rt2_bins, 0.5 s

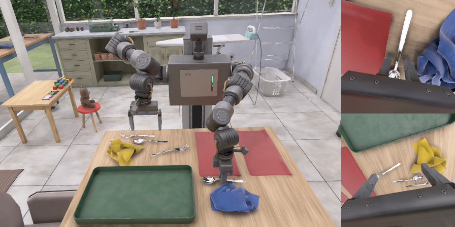R 560 -248 198, 0 0 -100, 0 -100 0, 110. L 685 78 16, 0 0 -100, 100 4 0, 30. Base. Camera 1459 -66 756, -88 -7 -48, -6 100 -4

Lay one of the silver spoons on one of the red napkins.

0 128 128 128 128 128 128 0 128 128 128 128 128 128 202 128 128 128
